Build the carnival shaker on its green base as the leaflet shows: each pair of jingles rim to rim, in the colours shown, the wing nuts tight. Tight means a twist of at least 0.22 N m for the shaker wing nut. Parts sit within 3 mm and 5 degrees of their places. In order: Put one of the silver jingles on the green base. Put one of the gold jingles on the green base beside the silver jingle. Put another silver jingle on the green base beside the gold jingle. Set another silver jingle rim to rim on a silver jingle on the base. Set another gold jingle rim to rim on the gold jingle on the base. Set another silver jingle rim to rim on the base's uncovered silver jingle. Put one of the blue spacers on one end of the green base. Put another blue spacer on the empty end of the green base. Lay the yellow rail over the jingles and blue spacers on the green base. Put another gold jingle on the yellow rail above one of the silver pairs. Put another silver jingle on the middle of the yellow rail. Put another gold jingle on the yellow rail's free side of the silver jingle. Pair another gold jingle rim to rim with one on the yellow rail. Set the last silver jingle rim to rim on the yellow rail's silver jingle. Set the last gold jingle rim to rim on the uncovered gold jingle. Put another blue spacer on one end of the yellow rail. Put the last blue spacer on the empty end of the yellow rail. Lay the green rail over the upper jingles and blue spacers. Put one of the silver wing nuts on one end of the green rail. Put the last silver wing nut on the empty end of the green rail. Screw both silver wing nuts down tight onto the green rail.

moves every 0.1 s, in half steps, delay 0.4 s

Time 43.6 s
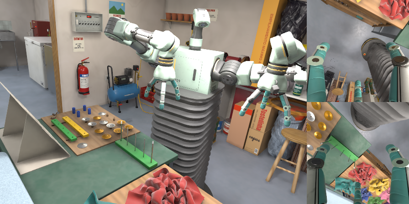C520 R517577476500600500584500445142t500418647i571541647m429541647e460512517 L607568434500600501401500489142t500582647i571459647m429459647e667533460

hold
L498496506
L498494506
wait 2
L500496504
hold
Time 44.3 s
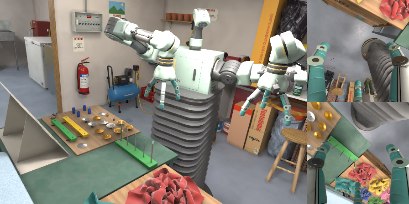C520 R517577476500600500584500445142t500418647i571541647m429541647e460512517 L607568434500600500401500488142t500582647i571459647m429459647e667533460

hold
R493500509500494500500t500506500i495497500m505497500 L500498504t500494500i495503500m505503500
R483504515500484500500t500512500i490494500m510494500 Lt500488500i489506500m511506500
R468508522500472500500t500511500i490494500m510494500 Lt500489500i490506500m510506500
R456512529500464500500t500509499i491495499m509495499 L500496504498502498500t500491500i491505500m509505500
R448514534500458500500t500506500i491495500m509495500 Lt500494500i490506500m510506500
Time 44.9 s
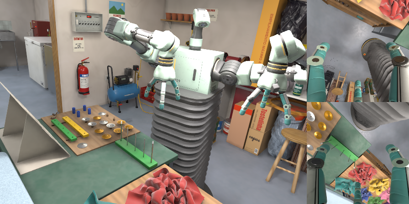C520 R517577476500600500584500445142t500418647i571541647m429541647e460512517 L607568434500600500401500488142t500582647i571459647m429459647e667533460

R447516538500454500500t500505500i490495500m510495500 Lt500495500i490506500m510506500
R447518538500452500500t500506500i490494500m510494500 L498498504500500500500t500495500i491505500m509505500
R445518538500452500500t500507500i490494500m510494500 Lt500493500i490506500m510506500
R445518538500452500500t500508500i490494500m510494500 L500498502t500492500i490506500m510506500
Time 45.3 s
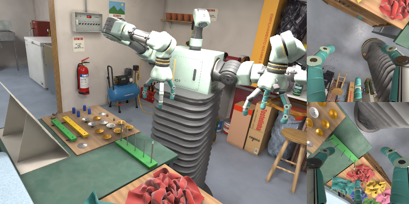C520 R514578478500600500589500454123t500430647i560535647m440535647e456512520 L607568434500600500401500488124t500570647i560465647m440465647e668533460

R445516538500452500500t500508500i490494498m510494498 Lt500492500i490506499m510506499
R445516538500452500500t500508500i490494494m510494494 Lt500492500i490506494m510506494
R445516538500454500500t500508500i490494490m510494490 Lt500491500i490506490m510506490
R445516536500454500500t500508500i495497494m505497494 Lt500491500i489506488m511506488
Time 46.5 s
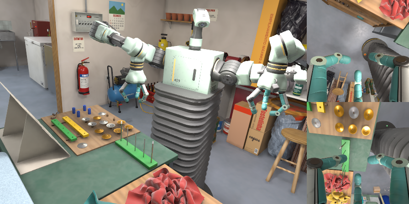C520 R486589496500600500593500537052t500464638i529516635m471516635e436518544 L607568434500600500401500489042t500535637i522487633m478487633e668533460

R439548543498452500500t500501498 Lt500498500i500500501m500500501
R431562547498452500500
R429572547500454500500
R435578545500452500500
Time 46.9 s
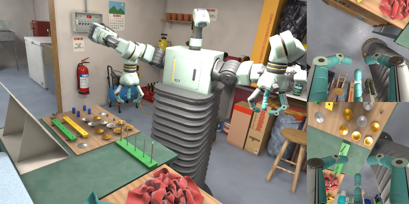C520 R478593500500600500579499561050t500466635i528516634m472516634e431521551 L607568434500600500401500489032t500525632i520488632m480488632e668533460

R439580543500452502500e482538548
R445580538500454502500
R450574534500458502500
R460560527500466500500
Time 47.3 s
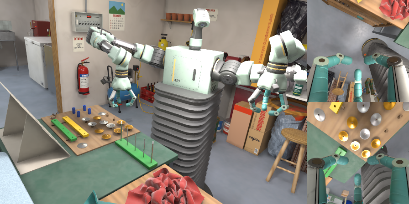C520 R467603507501600500559500581050t500467634i529516634m471516634e426527562 L607568434500600500401500489031t500524633i520488633m480488633e668533460

R472544522498474500500
R483524513498484500500
hold
hold
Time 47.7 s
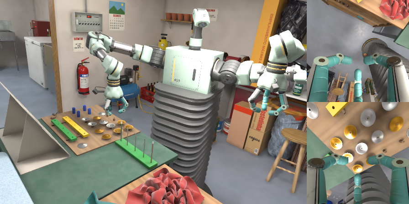C520 R458616513500600500535499594050t500467634i529516634m471516634e423534570 L607568434500600500401500489031t500523632i520488633m480488633e668533460

R500498502
hold
hold
hold
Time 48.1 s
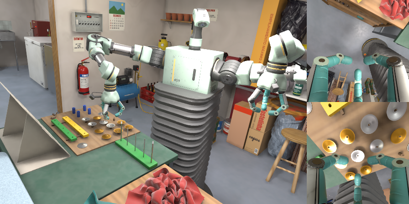C520 R454622516500600500523500597050t500467634i529516634m471516634e422537573 L607568434500600500401500489031t500523632i520488633m480488633e668533460

hold
R500496504
hold
R500496504
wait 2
R504516502
R508536503
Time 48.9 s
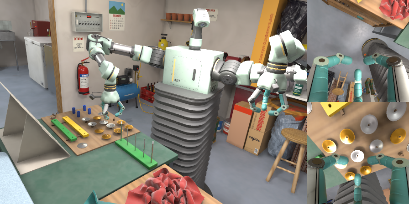C520 R454622516500600500523500597050t500467634i529516634m471516634e422537573 L607568434500600500401500489031t500523632i520488633m480488633e668533460

R508556503
R504562502
R502556502500500500500
R500546502t500504499i496498499m504498499
R500528502
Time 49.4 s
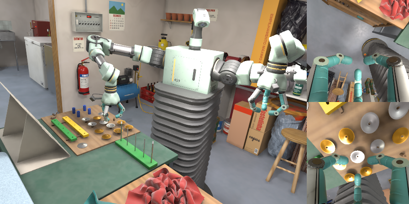C520 R454624516500600500523500597050t500467634i529516634m471516634e422538573 L607568434500600500401500489031t500523632i520488633m480488633e668533460

R500514502i496498499m504498499
Ri495497500m505497500
Rt500496501m502499500
Rt500498501i498499499m502499499
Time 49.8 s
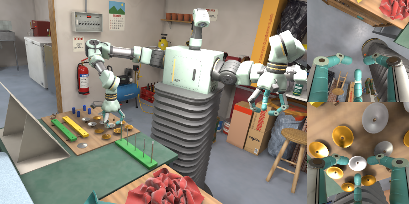C520 R455635516500600500523500597046t500469633i527515633m473516633e422544570 L607568434500600500401500489031t500523632i520488633m480488633e668533460

Rt500502499i496498497m504498497
Rt500503499i496498497
Rt500503498i495497498m504497498
R500488502i496498499
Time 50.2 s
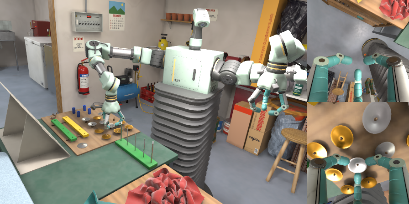C520 R455636516500600500523500597041t500470633i524514633m476514633e422545569 L607568434500600500401500489031t500523632i520488633m480488633e668533460

R500472502
R504442498e504462502
R507412491m504499499
R518394477500496500500
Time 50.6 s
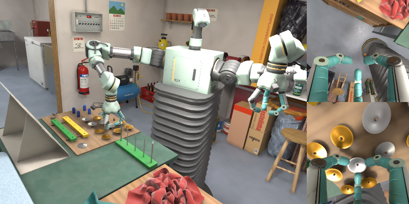C520 R455636516500600500523500597039t500470633i523513631m477513631e422545569 L607568434500600500401500489031t500523632i520488633m480488633e668533460

R533388459500490500500
R548398440500486500500
R558410423500486500500
R568432413502484500500t500501500 L500498502
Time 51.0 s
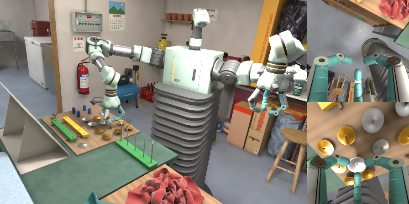C520 R455626515500600500523500597038t500471632i522513632m478512632e422540570 L607568434500600500401500489031t500523632i520488633m480488633e668533460

R575456404500478500500
R579478398500474500500i496498498e555476374
R580492396500474500500e561490373
R580498394500476500500e565498377
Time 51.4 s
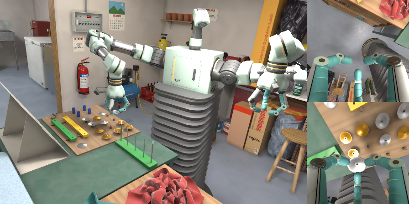C520 R463610505500600500516500599038t500471632i522513632m478513632e425530563 L607568434500600500401500489031t500523632i520488633m480488633e668533460

R580500396500478500500e568508385
R580502396498478498500e574510390
R578502396498476498500
R579502398498476498500m504499498
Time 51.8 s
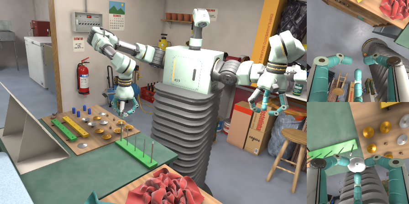C520 R476606487500600501502499600038t500471632i523512632m478512632e434525542 L607568434500600500401500489031t500523632i520488633m480488633e668533460

R575500402498478500500
R566500417498482500500i496499498
R549500436498486500500
R531498460
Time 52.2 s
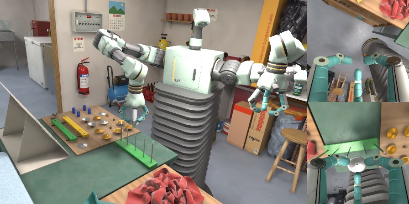C520 R488607471500600501491499600038t500471632i523512632m478512632e446526523 L607568434500600500401500489031t500523632i520488633m480488633e668533460

R515498481498496500500
hold
hold
hold
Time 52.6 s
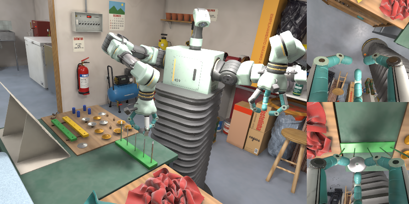C520 R500607455500600501478499598038t500471632i523512632m478512632e459528510 L607568434500600500401500489031t500523632i520488633m480488633e668533460

hold
R500508506
R501518508
R499528510
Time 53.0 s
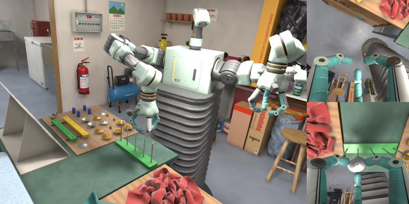C520 R501607453500600500477500597038t500471632i523512632m478512632e462529508 L607568434500600500401500489031t500523632i520488633m480488633e668533460

R498530506
R498528504
R500526504
R500530504
R500540504
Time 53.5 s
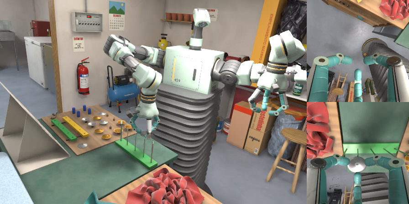C520 R502609453500600500477500597038t500471632i523512632m478512632e461530508 L607568434500600500401500489031t500523632i520488633m480488633e668533460

R500560502
R500576502
R500582502
R498578504
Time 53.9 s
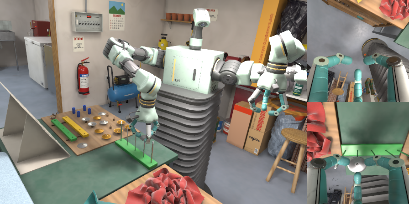C520 R502615454500600500477500597038t500471632i523512632m478512632e461534507 L607568434500600500401500489031t500523632i520488633m480488633e668533460

R498562504
R500544504t500501500m503499498
R500524504t500501500i499500499m501500499
Rt500499500i501500500m499500500
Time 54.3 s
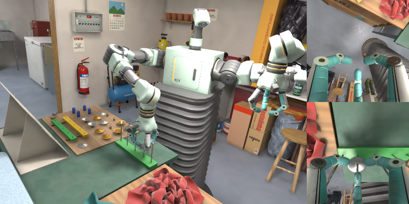C520 R502627454500600500477500597038t500471632i523512632m478513632e461542505 L607568434500600500401500489031t500523632i520488633m480488633e668533460

Rt500497500i502501500m498501500
R498498502t500496500i503502500m497502500
Rt500495502i506504503m494504503
Rt500497503i506504503m494504504
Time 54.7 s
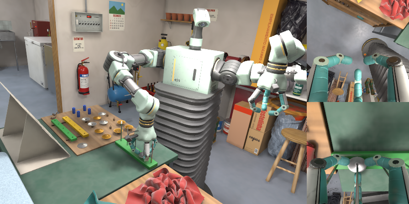C520 R502636454500600500477500597038t500471632i523513632m478513632e462548504 L607568434500600500401500489031t500523632i520488633m480488633e668533460

Rt500498503i504503503
Rt500500502
R500486504
R500466504
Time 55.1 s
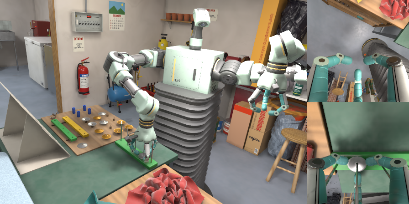C520 R501636454500600500477500597045t500467633i526514633m475515632e462548504 L607568434500600500401500489031t500523632i520488633m480488633e668533460

R500434502
R500402502
R500378504
R500364504
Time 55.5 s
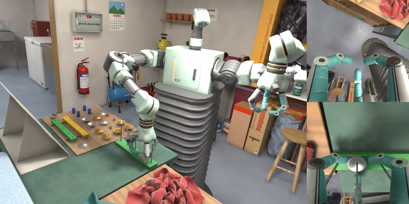C520 R501636454500600500477500597053t500465636i530517636m470517636e462548504 L607568434500600500401500489031t500523632i520488633m480488633e668533460

R493374513500502500500t500502498i499499498m501499498
R482396527500506500500
R464430555502514500500
R444464582500522498500
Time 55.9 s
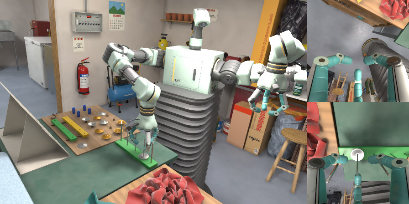C520 R501620454500600500477500597053t500465636i530517636m470517636e461539506 L607568434500600500401500489031t500523632i520488633m480488633e668533460

R428488604500528498500
R418502614500530500500
R419506618502530500500
R419506618502532500500
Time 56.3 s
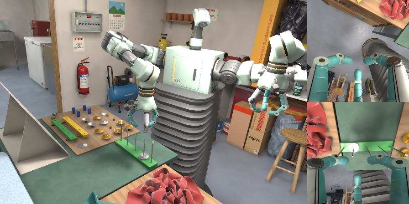C520 R498604459500600500482500598050t500467634i529516634m472516634e458526512 L607568434500600500401500489031t500523632i520488633m480488633e668533460

R421508620502532500500
R419508618500534500500
R426522610500530500500
R435542595500526500500
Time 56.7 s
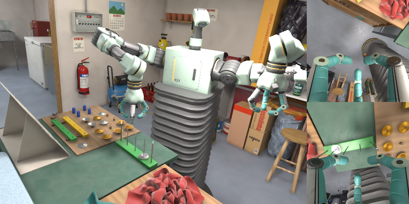C520 R485604477500600500499500600049t500467634i529516634m472516634e443524527 L607568434500600500401500489031t500523632i520488633m480488633e668533460

R453570570502518500500
R473596542e479556520
R487602519
R497588508
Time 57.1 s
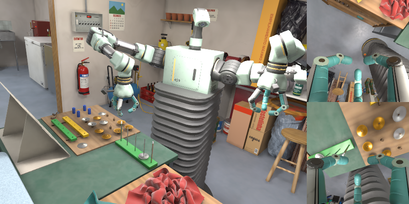C520 R472606496500600499518501598049t500467634i529516634m472516634e431526547 L607568434500600500401500489031t500523632i520488633m480488633e668533460

R500558504
R500528504
R500510504
hold
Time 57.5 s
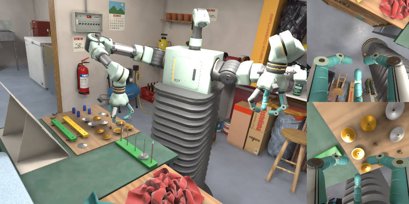C520 R467622503500600500524500597050t500467634i529516634m472516634e426535554 L607568434500600500401500489031t500523632i520488633m480488633e668533460

hold
hold
R500510502
R500522502
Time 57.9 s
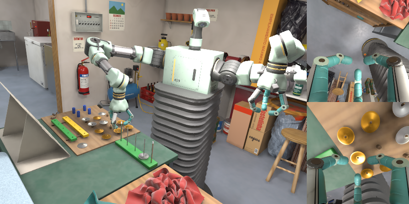C520 R467627503500600500524500597050t500467634i529516634m472516634e426539553 L607568434500600500401500489031t500523632i520488633m480488633e668533460

R500534502
R500536502
R500532502
R500528504t500502499i496498499m504498499
R500518502t500509499
